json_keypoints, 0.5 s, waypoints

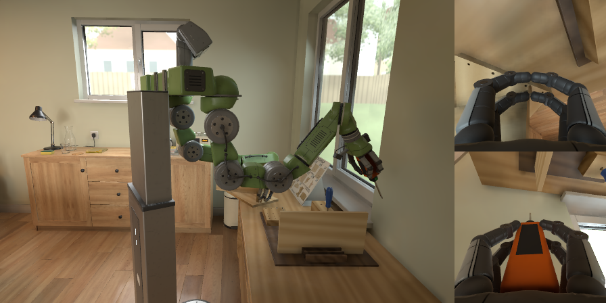R 589 -420 1102, 53 -19 -83, 34 94 1, 29, tips 18 -23 145, 18 23 144, -18 26 146, -18 -25 146. L 584 178 771, -6 11 -99, -89 -45 1, 0, tips 18 8 130, 18 -6 130, -18 -8 131, -18 8 131. Base. Camera -334 -966 1362, 49 85 -20, 87 -50 1
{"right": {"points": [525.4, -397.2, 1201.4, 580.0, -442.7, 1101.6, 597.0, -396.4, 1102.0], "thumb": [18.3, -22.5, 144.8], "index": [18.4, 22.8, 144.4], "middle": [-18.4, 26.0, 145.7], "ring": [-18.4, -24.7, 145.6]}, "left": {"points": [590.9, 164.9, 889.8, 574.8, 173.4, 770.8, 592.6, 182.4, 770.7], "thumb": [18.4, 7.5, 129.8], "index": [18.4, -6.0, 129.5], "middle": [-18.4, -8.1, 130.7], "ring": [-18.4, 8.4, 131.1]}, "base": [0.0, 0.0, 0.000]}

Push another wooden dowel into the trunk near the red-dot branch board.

{"right": {"points": [525.3, -397.1, 1202.3, 582.5, -435.5, 1102.5, 594.2, -403.4, 1102.8], "thumb": [17.6, 12.1, 127.3], "index": [20.4, -26.2, 109.4], "middle": [-15.4, -24.1, 115.7], "ring": [-15.4, 25.2, 114.5]}, "left": {"points": [595.7, 171.2, 886.1, 580.3, 179.2, 767.0, 598.1, 188.2, 767.0], "thumb": [18.4, 6.4, 129.1], "index": [18.4, -3.9, 128.5], "middle": [-18.4, -3.8, 128.5], "ring": [-18.4, 4.0, 128.4]}, "base": [0.0, 0.3, 0.000]}
